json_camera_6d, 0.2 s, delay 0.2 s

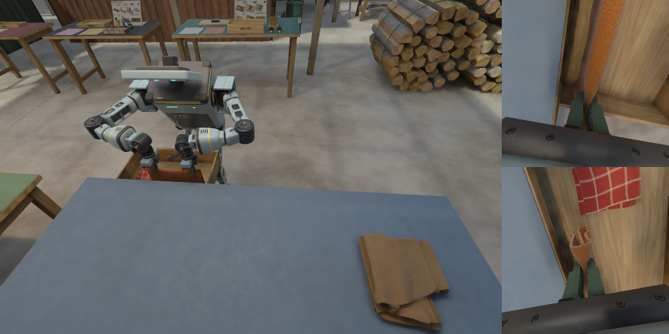R -527 22 1270, 3 69 72, 9 -72 69, 7. L -314 34 1254, 8 71 70, 10 -70 71, 8. Base. Camera 1736, -4 -69 -72
{"right": {"position": [-0.527, 0.022, 1.270], "rotation": [-0.995, -0.045, 0.088, 0.094, -0.719, 0.689], "gripper": 0.007}, "left": {"position": [-0.314, 0.034, 1.254], "rotation": [-0.992, -0.017, 0.128, 0.103, -0.701, 0.706], "gripper": 0.008}, "base": [0.000, 0.000, 0.000]}

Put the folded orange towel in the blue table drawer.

{"right": {"position": [-0.523, 0.026, 1.313], "rotation": [-0.996, -0.042, 0.084, 0.091, -0.666, 0.740], "gripper": 0.004}, "left": {"position": [-0.311, 0.038, 1.294], "rotation": [-0.990, 0.000, 0.141, 0.108, -0.649, 0.753], "gripper": 0.007}, "base": [0.000, 0.000, 0.000]}
